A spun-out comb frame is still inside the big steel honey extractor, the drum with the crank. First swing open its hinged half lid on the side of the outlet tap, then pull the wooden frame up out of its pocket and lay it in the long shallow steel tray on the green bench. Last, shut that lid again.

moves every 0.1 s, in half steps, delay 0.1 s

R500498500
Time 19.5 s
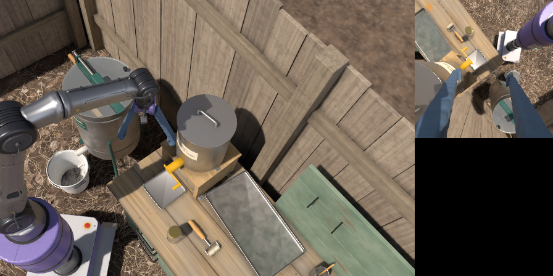C563 R472882436500600500400500507190e383757378

R486504509500502500500
R470512523500504500500
R452520540500506500500
R439528551500508500484
R429532559501510502500
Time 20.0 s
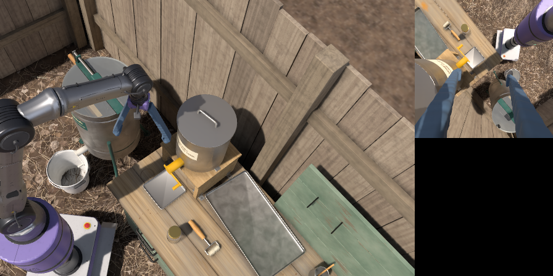C563 R463886444501600499401501512176e379756380

R422534563501510502476
R419534565501510502500
R419534568504512502469
R417532569504512502500
R417530566503510503468
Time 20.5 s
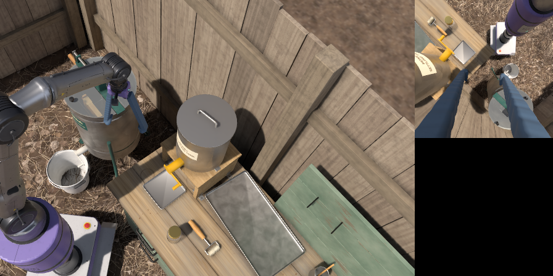C563 R441896462502600499403502522128e373756386

R417530569503510503500
R417530569504510505468
R417528566504512505500
R417526569504512505467
R416526571503510503500
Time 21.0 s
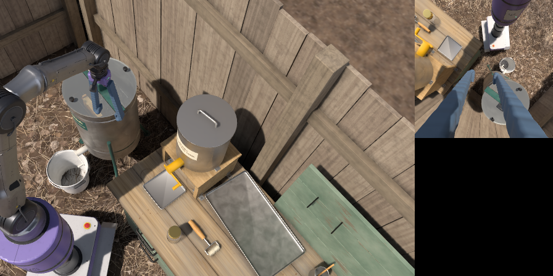C563 R419905481501600498405502532064e369758396

R417528569503510503500
R417526569505510503500
R417524569505512503500
R419524568503512503500
R418528571503510503500
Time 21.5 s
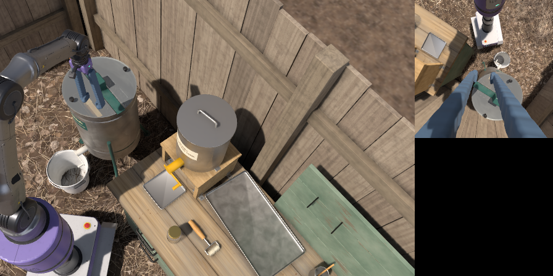C563 R399911499502600499409502541055e365761406

R417532569504510505500
R417530566504512505500
R419534565503512503500
R423542567503512503500
R425552563504514502500
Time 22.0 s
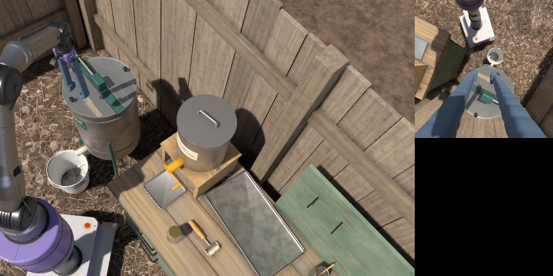C563 R375923520501600498414502551055e357769426

R431558558505514503500
R443568547505512503500
R457576536503512503500
R472574523503510503500
R485562510504508502500
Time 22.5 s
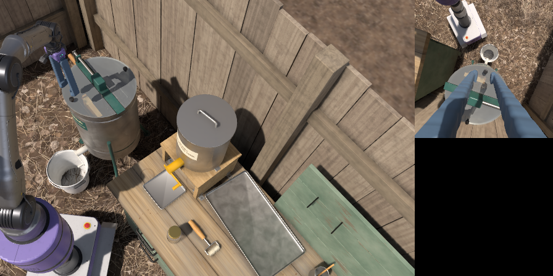C563 R361940531501600498420502560055e352778439

R494538499504506502500
R499512498
hold
hold
hold
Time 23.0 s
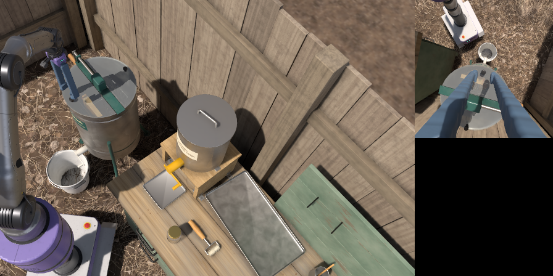C563 R360947532500600500422500563055e352781443

hold
R500496497
R499494496
hold
R500494497
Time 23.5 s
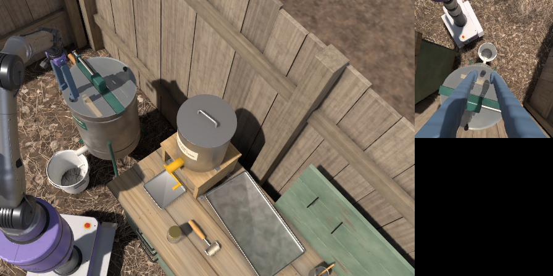C563 R360947532500600500422500563055e352781443

hold
hold
R503518500
R504540502
R507564502
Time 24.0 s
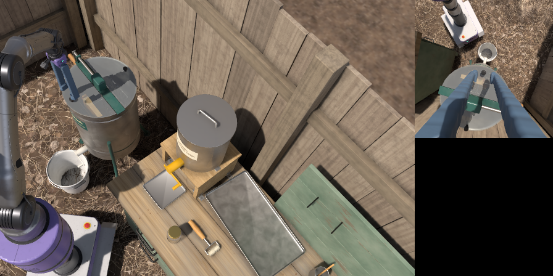C563 R360950532500600500422500563055e353781444

R506572501
R503558500
R502534499
R500512497
hold
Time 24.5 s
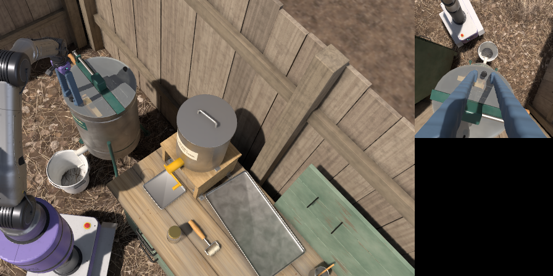C563 R361964533500600500422500563055e354788451

hold
R500496497500498500466
hold
hold
hold
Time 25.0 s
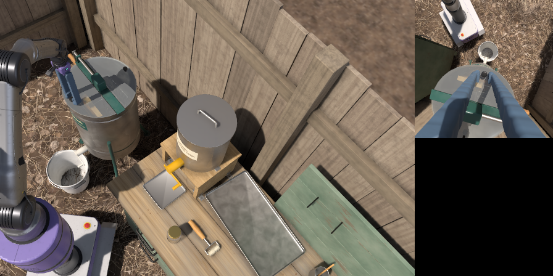C563 R361965533500600500422500562023e354788451

hold
hold
R504478502500500503500
R507458505501502507500
R515442511502502509500
